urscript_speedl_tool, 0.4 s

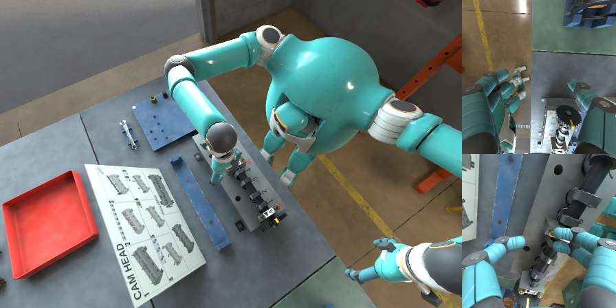R -25 660 233, 0 100 0, 56 0 83, 40, tips 0 -29 130, 12 28 130, -12 28 130. L 338 594 -28, 1 100 0, -85 1 -53, 95, tips 0 57 145, 12 -56 146, -12 -55 147. Base. Camera 822, -1 91 41, 100 1 0

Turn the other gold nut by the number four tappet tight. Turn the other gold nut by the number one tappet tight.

speedl(in_tool([-0.004, -0.007, 0.019, 0.00, 0.00, 0.00]), a=5) # right
rq_move(174) # right
set_thumb([0.000, 0.000, 0.000]) # right
set_index([0.000, 0.000, 0.000]) # right
set_middle([0.000, 0.000, 0.000]) # right
speedl(in_tool([0.000, 0.000, 0.000, 0.00, 0.00, 0.00]), a=5) # left
rq_move(62) # left
set_thumb([0.000, 0.000, 0.000]) # left
set_index([0.000, 0.000, 0.000]) # left
set_middle([0.000, 0.000, 0.000]) # left
set_base([0.000, 0.000, 0.000])
